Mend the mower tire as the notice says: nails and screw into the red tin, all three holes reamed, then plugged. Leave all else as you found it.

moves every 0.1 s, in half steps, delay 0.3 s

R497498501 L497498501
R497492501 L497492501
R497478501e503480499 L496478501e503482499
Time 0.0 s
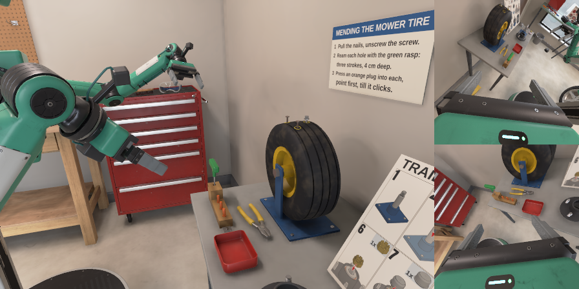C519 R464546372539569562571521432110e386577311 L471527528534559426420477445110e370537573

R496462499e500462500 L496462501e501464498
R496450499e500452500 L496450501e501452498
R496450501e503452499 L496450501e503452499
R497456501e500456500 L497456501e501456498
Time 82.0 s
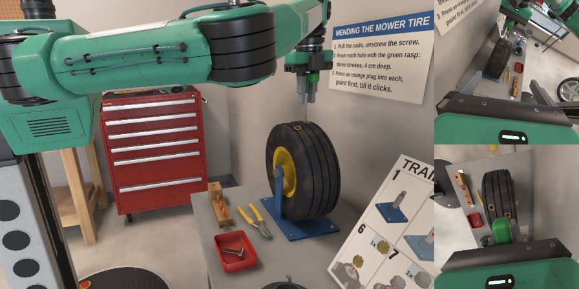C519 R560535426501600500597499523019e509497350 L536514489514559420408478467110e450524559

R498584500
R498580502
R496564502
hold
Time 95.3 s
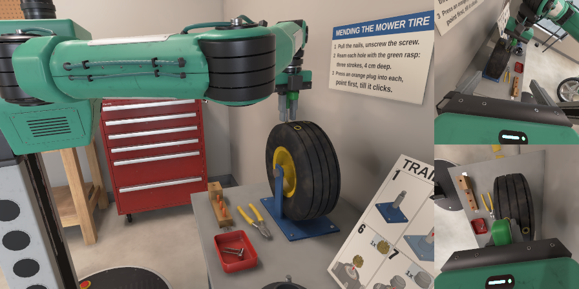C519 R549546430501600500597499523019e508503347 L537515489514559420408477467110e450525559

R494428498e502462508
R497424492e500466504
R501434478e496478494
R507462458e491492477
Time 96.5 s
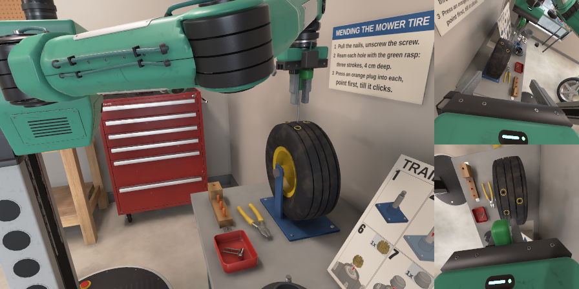C519 R552532415500600501597500523019e504496338 L537515488514559420408477467110e450525559

hold
R496504500
R496512502
R498520502
R498524502
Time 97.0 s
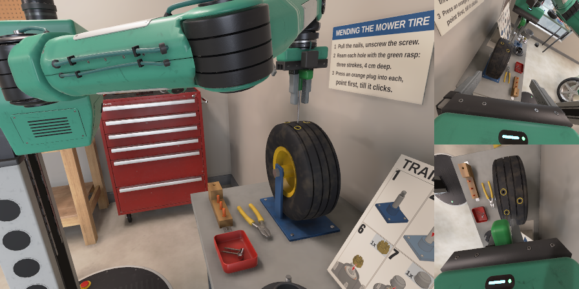C519 R552532415500600500597500523019e504496338 L537515489514559420408477467110e450525559

R498528500
R496534500
R498548500
R500560498
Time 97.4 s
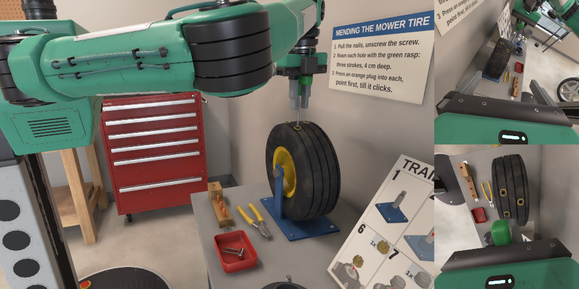C519 R552536416500600500597500523019e504498337 L537515489514559420408477467110e450525559

R500572498
R500582498
R498582498
R498572496
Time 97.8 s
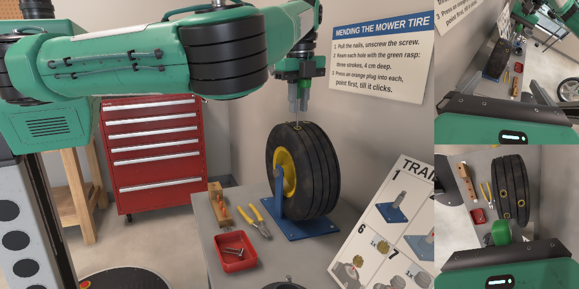C519 R552538416502600501597498523019e504499337 L536514489514559420408478468110e450525559

R496556496
hold
hold
hold
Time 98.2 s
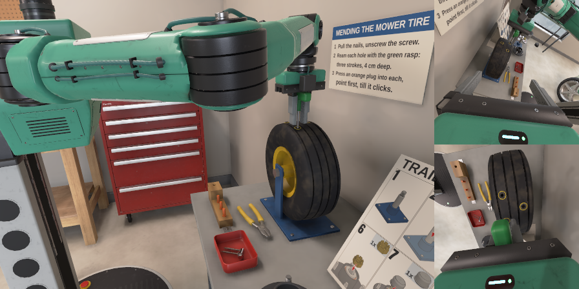C519 R552546416501600501597499523019e504503337 L537515489514559420408477467110e451525559

R496518498
R496502498
R498484498
R498466498
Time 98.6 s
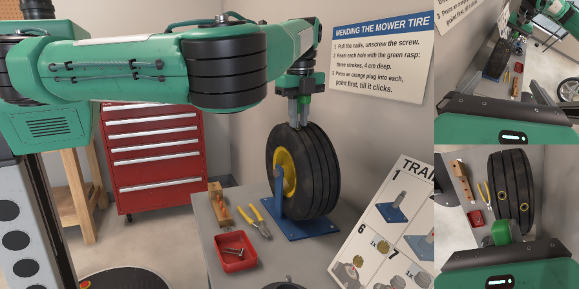C519 R552547416501600501597498523019e504503336 L537515489514559420408478467110e451525559

R496450498
R494434500
R494424500
R494428504
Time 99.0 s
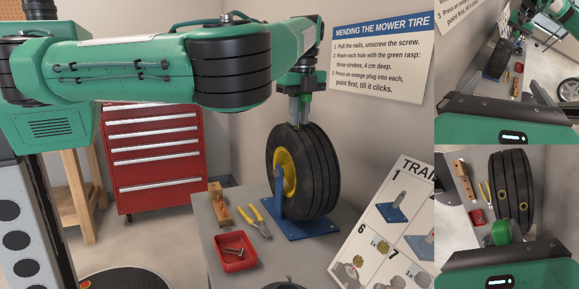C519 R552546416499600500597501523019e504502337 L538515489514559420408477467110e450525559

R494434504
R496458504
R496496502
R498560498e502520502
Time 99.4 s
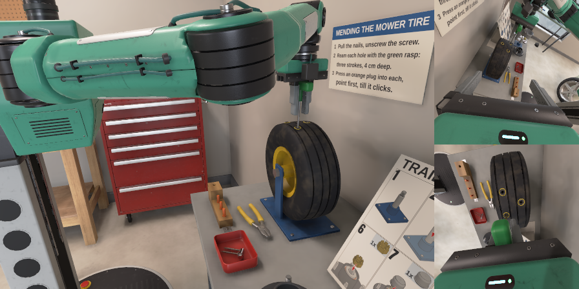C519 R552538415500600500597500523019e504499337 L538515488514559420408477467110e450524559

R502568498
R498558500
R496560500
R498566498
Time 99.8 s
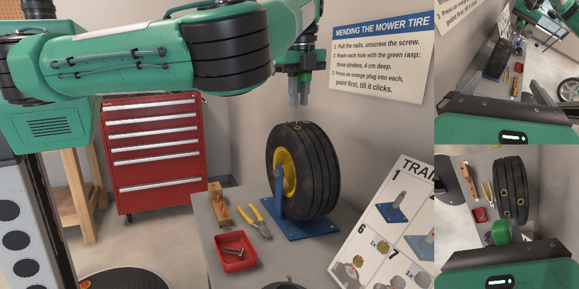C519 R552536416500600500597500523019e504498337 L537515489514559420408477467110e450525559

R498560498
R496548498
R494534498
R496526498
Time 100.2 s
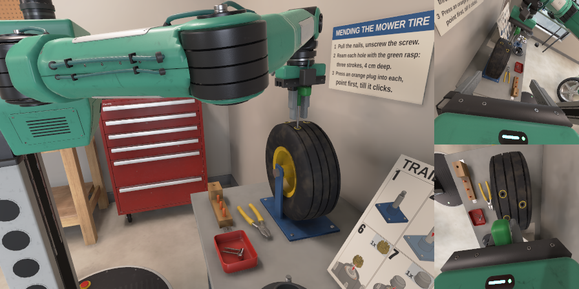C519 R552543416501600501597499523019e504501337 L537515489514559420408478467110e450525559

hold
hold
R496508498
R496494498
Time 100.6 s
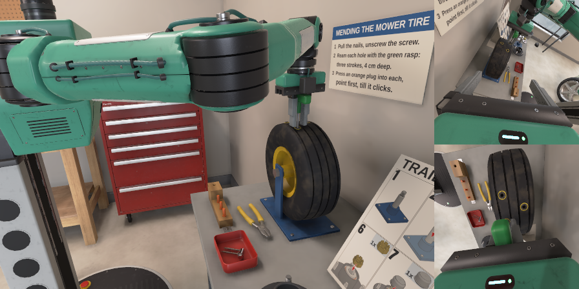C519 R552546416501600501597499523019e504503336 L537515489514559420408477467110e451525559

R496478498
R494462500
R494446500
R494436500
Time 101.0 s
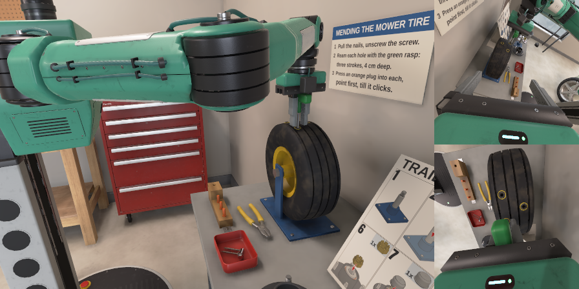C519 R552546416500600500597500523019e504502336 L537515489514559420408477467110e451525559

R494440500
R496440502
hold
R496480502
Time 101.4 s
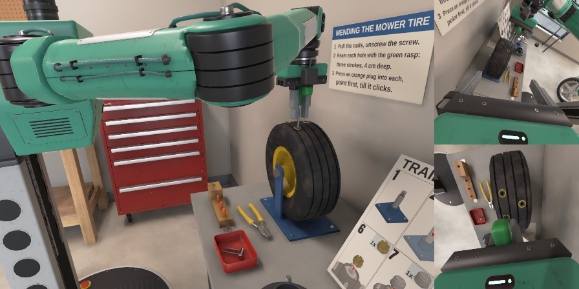C519 R552540415500600500597500523019e504500337 L538515489514559420408477467110e450525559

R496522500
R500538500
R500544500
R496558500
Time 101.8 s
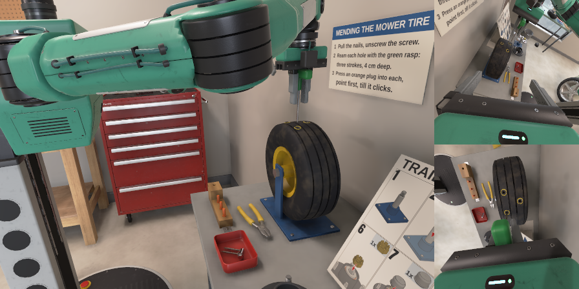C519 R552532416500600501597499523019e504497337 L537514489514559420408478467110e450524559

R496566500
R498568498
R500556498
R498546498
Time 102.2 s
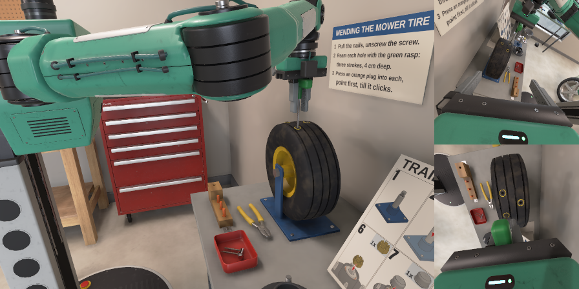C519 R552538416501600501597499523019e504500337 L537515489514559420408478468110e450524559

R496534498
hold
hold
hold
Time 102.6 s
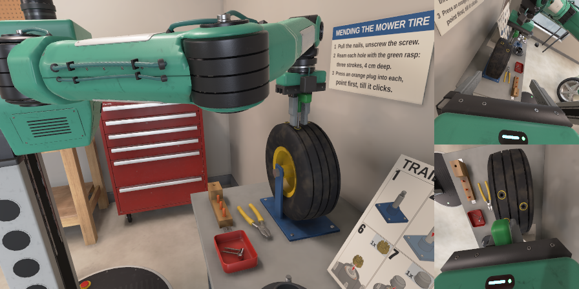C519 R552546416501600501597499523019e504503337 L537515489514559420408477467110e451525559

R496502498
R496482498
R496464498
R496444500
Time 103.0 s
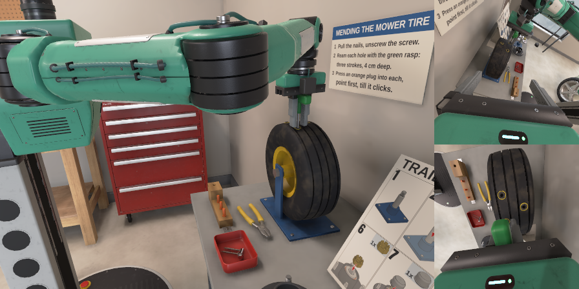C519 R552547416501600501597499523019e504503336 L537515489514559420408477467110e451525559

R494426500e503464508 Le502500496
R492416502
R481420509
R467436518
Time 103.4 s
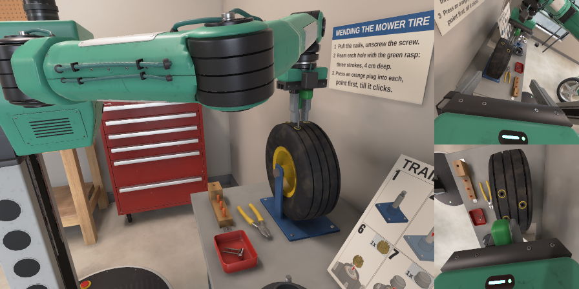C519 R552542415499600500597501523019e504502337 L538515489514559420408477467110e450525559

R444474529
R425508539
R411510549
R399504552
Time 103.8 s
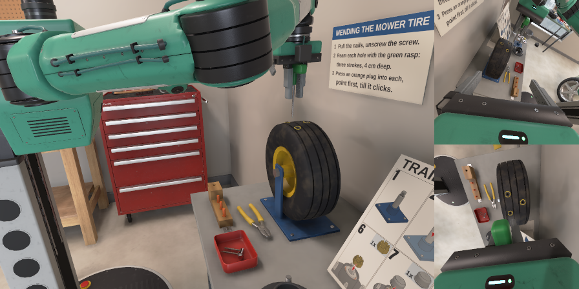C519 R547528418501600501597499523019e504495338 L537514489514559420408478467110e450525559

R396502554
R398514556
R407536552
R415554549
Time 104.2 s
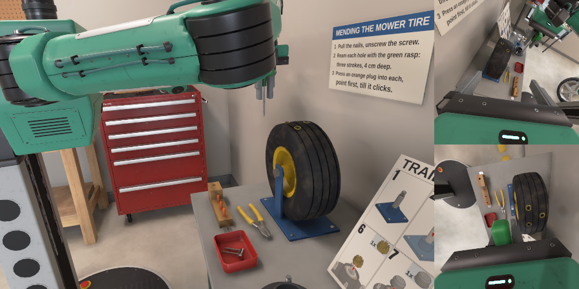C519 R529530428501600500597499523019e505495340 L537515489514559420408477468110e450525559

R427574546500500502500
R437586540
R446594537e510540537
R452596535e508544535 Le502498498
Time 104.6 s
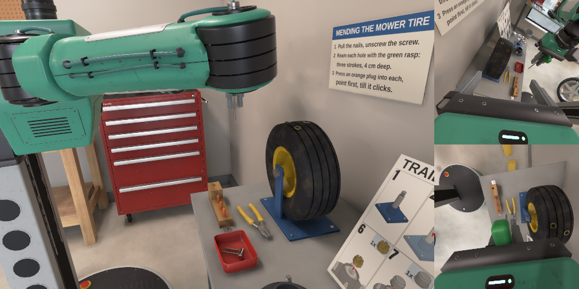C519 R511538439501600500597499523019e508498346 L537515489514559420408477467110e450525559

R454598533500500500500
R456596531
R462596524
R473586516
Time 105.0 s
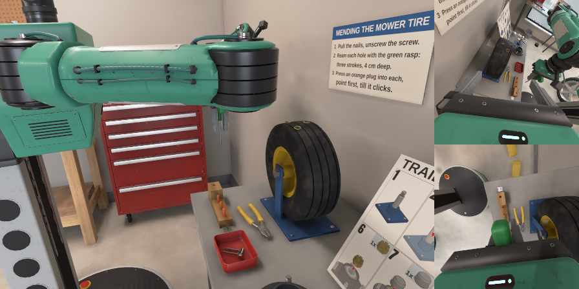C519 R501558447500600500597500523019e510507354 L537515489514559420408477467110e451525559

R485572509
R492556503
R498530502
R498510500
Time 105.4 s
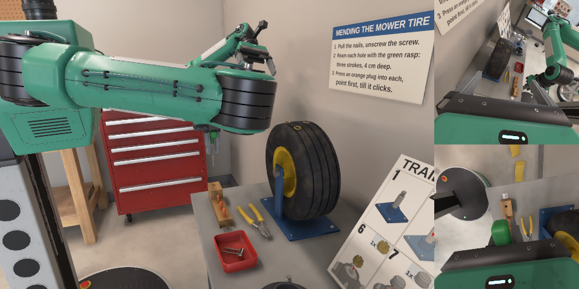C519 R494578452500600500597500524019e510518360 L537515489514559420408477467110e450525559

hold
hold
hold
hold
R500496498
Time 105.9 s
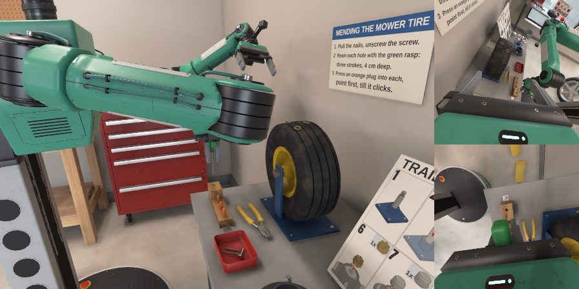C519 R494583452500600500597500524019e509522361 L537515489514559420408477467110e450524559

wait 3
R498516500
R496532500
R496542500
R496544500
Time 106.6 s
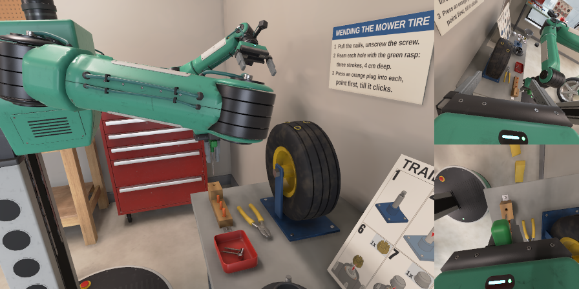C519 R494583452500600500597500524019e509522361 L537515489514559420408477467110e450525559

R498552500
R498560500
R498560500
R498552500
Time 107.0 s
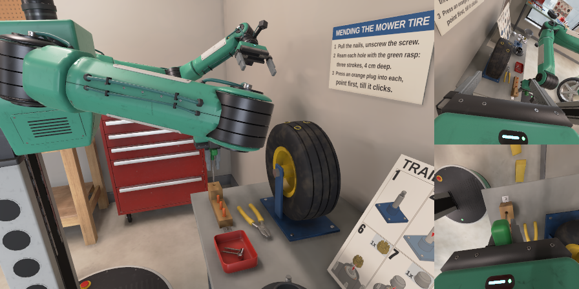C519 R494591452500600500597500524019e508526361 L537515489514559420408477467110e450525559

R498530500
hold
hold
hold
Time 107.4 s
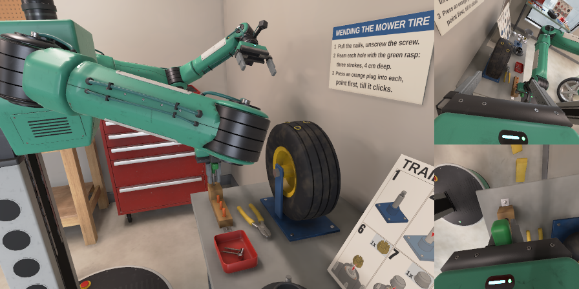C519 R494603452500600500597500524019e507532362 L537515489514559420408477467110e450524559

R498498500500500500515
hold
hold
hold
R500482498
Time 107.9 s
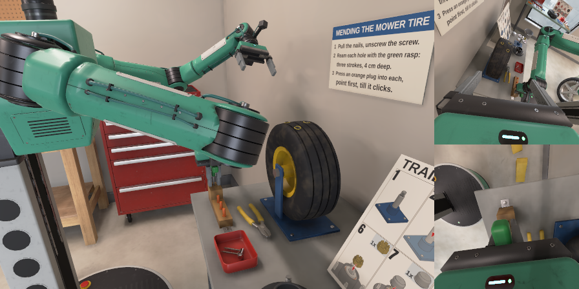C519 R493605452500600500597500524022e506533362 L537515489514559420408477467110e450525559

R500454498
R498424498e512458497
R496404498
R501402488504502500500
